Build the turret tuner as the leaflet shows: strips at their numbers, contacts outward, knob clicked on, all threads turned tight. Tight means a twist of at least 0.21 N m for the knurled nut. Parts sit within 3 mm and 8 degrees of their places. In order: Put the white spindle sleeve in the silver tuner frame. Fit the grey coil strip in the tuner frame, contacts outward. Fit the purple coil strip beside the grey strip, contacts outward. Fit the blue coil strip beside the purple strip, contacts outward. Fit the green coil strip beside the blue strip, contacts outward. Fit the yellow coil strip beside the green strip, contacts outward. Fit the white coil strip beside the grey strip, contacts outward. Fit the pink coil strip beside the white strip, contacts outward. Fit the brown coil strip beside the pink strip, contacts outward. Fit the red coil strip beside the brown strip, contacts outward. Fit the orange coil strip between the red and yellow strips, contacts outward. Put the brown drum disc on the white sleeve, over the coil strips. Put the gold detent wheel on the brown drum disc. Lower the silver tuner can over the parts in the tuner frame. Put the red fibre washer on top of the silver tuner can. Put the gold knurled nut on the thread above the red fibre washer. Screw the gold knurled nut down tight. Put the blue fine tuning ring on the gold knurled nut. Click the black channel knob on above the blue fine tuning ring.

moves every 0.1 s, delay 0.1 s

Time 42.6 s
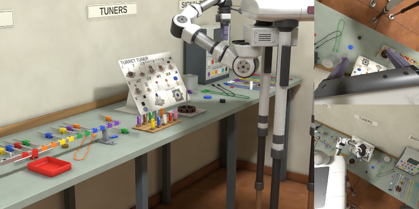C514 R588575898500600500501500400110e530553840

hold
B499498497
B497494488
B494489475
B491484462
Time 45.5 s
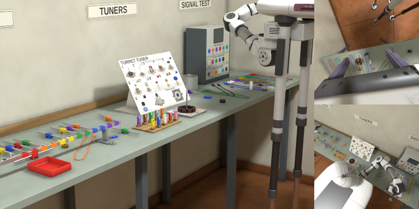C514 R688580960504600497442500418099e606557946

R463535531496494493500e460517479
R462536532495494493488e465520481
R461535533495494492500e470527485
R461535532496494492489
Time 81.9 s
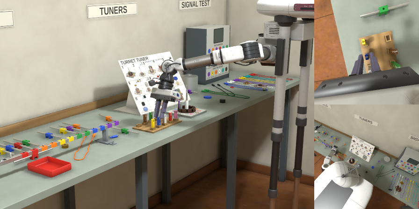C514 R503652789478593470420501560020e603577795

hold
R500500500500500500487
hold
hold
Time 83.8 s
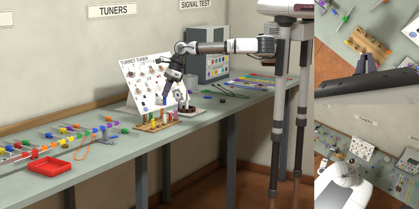C514 R510630808463593494486500599008e618571790

R514498540501548500500
R514498539501548500500
R514498540500548500500
R514497541500547500500
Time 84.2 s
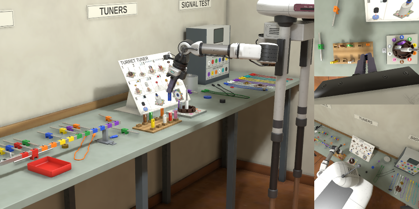C514 R516629824468593520553500585008e621578787

R514497540500547500500
R514497539500548500500
R514498539500548500500
R514498540500548500500
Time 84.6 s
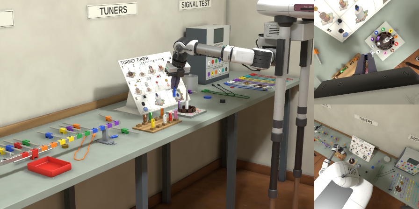C514 R522628841488593535595500532008e615584789

R515500540500547500500
R515506539500547500500
R513515537500545499500
R509529528500534499500
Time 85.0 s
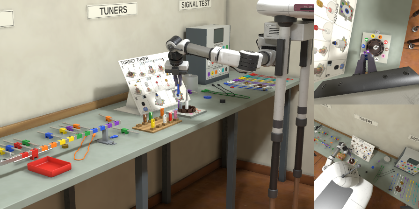C514 R529629858513593535593500464008e601588794

R506539518500521500500
R504536508500510500500
R501527502
R500514500
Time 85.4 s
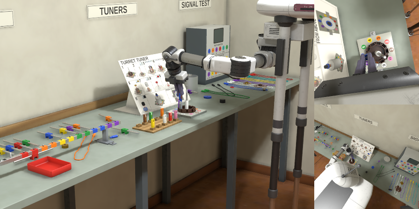C514 R531643865523593530580499440008e594595799

R500505500
hold
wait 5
R500501499
R500503499
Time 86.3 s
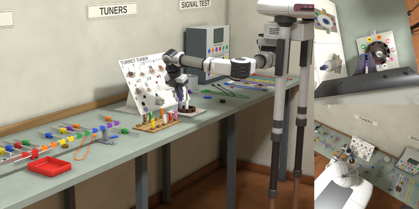C514 R531646865523593530580500440008e594597799

R499505500
R499505500
R500505500
R500505500
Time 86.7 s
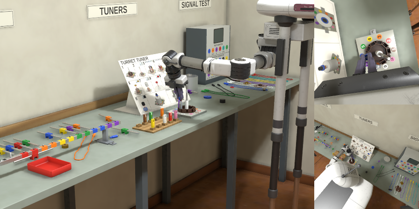C514 R531647864523593530580500440008e594598799

R500506500
R500506500
R500505499
R500504500
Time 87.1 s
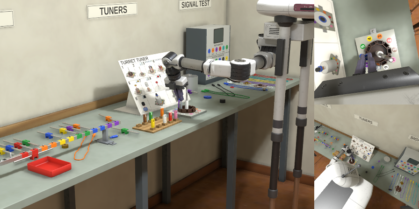C514 R531649864523593530580499440008e594599799

hold
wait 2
R500500500500500500509
hold
hold
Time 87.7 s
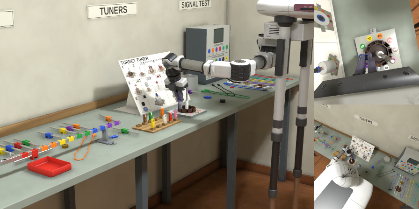C514 R531650864523593530580500440008e594599799

hold
hold
hold
hold
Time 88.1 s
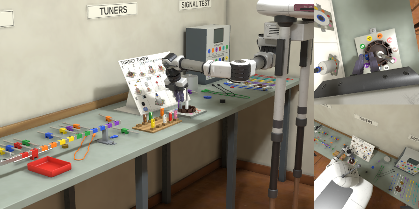C514 R531650864523593530580499440017e594599799

hold
hold
hold
hold
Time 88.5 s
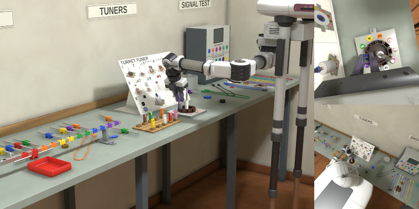C514 R531650864523593530580499440017e594599799

hold
hold
hold
hold
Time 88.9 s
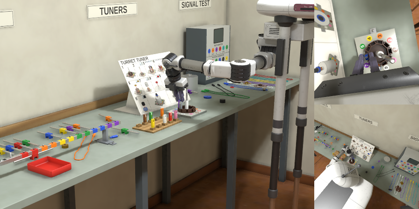C514 R531650864523593530580499440017e594599799

hold
R500484499
R499467498500498500500
R495452493500488500500
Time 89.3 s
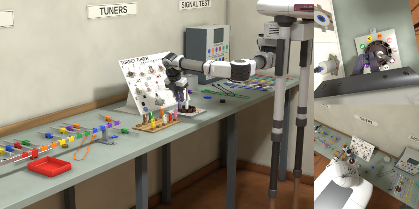C514 R531648864523593530580500440017e594598799

R491447486500477500500
R486454479500466500500
R483467474500458500503
R481480472500454500500
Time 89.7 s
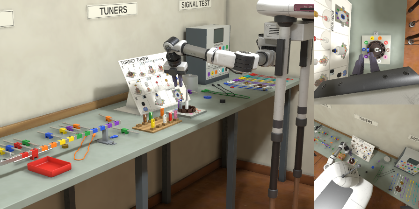C514 R527628859513593535594500467017e598588796

R481489472500453500500
R481496472500453500500e524484491
R481500472500453500500
R481503471500453500500
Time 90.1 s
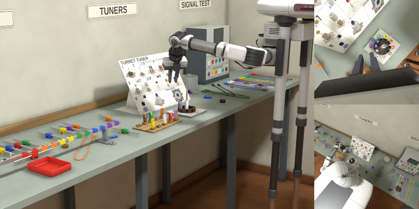C514 R519622847488593535594500533020e608581792

R481504472500453500500
R481504472500452501503
R481504472500452501500
R481505471500453500500
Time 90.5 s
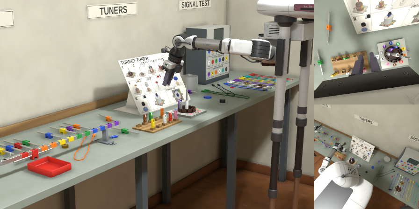C514 R511624835468593519551500586020e613573791

R481505471500453500504
R481505472500453500500
R482506472500453500500e476489515
R481511472500452500500e470508512
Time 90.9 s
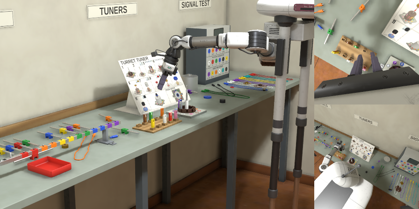C514 R503626823463593495486500599024e609565796

R481519473500454500500e467515513
R485532478500462500500
R489540484500471500500
R494537491500484500500
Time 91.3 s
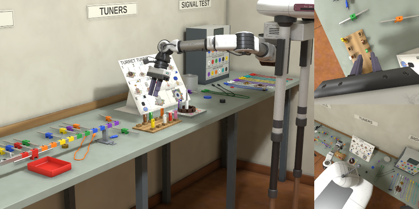C514 R495634812474593474430500571024e596569801

R498528497500494500500
R500514500
R501505500
hold
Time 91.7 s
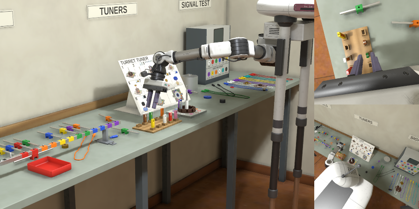C514 R494646810478593470420500560024e592575803

hold
R500500500
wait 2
R499507500500500500496
R499514500
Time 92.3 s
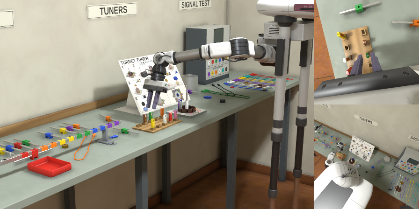C514 R494646810478593470420500560024e592575803

R499517500
R499514500
R500508500
hold
